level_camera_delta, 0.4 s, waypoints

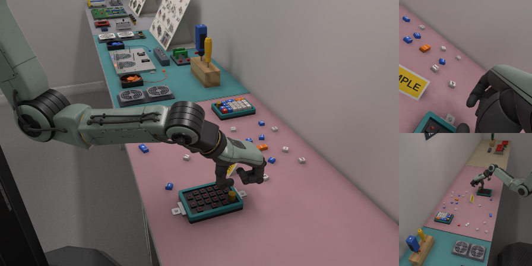R 100 553 623, 9 100 3, 94 -9 34, 18, tips 22 31 129, 23 83 130, 8 52 89, -13 48 80. Base. Camera 603, 0 54 84, 100 0 0

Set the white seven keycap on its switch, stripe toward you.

R443498571499461503502t500499500i500498500m500500501r500500501 B500500500
